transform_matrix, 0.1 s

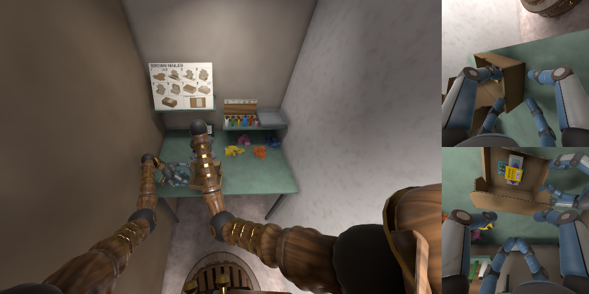R 730 7 274, 34 -4 -94, 74 63 24, 61, tips 0 -65 179, 65 0 178, 0 16 172, -12 -1 172. L 678 148 59, -18 -73 -66, -54 64 -55, 80, tips 0 50 179, 50 0 179, -1 -50 179, -50 0 179. Base. Head -8 47. Camera 116 -9 973, 67 -10 -74, -14 -99 0
right matrix: -0.585 0.735 0.343 0.730 0.774 0.633 -0.037 0.007 -0.244 0.244 -0.939 0.274; gripper: 0.061; thumb: 0.000 -0.065 0.179; index: 0.065 0.000 0.178; middle: 0.000 0.016 0.172; ring: -0.012 -0.001 0.172
left matrix: -0.819 -0.544 -0.184 0.678 -0.259 0.636 -0.727 0.148 0.512 -0.548 -0.661 0.059; gripper: 0.080; thumb: 0.000 0.050 0.179; index: 0.050 0.000 0.179; middle: -0.001 -0.050 0.179; ring: -0.050 0.000 0.179
base: 0.000 0.000 0.000
head: -0.145 0.828

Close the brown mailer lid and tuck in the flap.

right matrix: -0.585 0.735 0.343 0.730 0.774 0.632 -0.036 0.006 -0.244 0.244 -0.939 0.273; gripper: 0.062; ring: -0.013 0.000 0.172
left matrix: -0.822 -0.544 -0.170 0.678 -0.291 0.658 -0.695 0.148 0.489 -0.522 -0.699 0.051; index: 0.050 0.001 0.179; middle: 0.000 -0.050 0.179; ring: -0.049 0.000 0.179
